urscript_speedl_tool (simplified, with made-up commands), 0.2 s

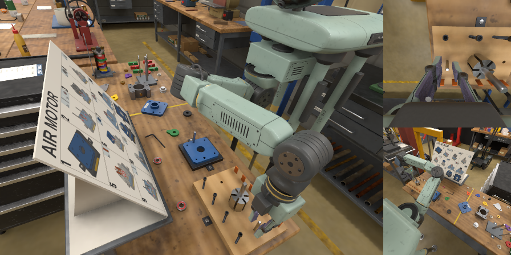R 198 475 221, 0 100 0, -45 0 89, 24. Base. Camera 524, 4 64 77, 100 -7 0

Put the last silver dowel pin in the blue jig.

speedl(in_tool([-0.002, -0.001, 0.015, 0.00, 0.00, 0.00]), a=5)
rq_move(205)
set_base([0.000, 0.000, 0.00])
